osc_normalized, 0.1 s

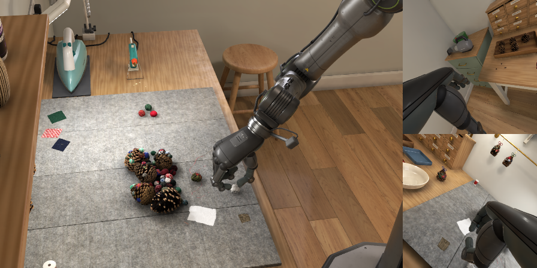R 399 -457 839, 0 0 -100, 83 -56 0, 7, tips 20 36 127, 22 69 129, 7 51 87, -12 48 78, -25 47 70. L 728 265 950, 0 0 -100, -100 0 0, 114, tips 18 13 147, 25 -124 148, 5 -124 149, -15 -125 145, -33 -123 122. Camera 1256 2 1721, -67 -44 -59, -56 83 3

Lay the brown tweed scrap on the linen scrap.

[0.001, 0.023, -0.018, 0.006, 0.002, -0.023, 0.88, -0.001, 0.009, 0.000, 0.000, 0.000, 0.000, 0.000, -0.007, 0.000, 0.000, 0.000, 0.000, 0.000, 0.000, 0.000, -0.001, 0.003, 0.000, 0.000, 0.000, 0.000, -1.00, 0.000, 0.000, 0.000, 0.000, 0.000, 0.000, 0.000, 0.000, 0.000, 0.000, 0.000, 0.000, 0.000, 0.000, 0.000]
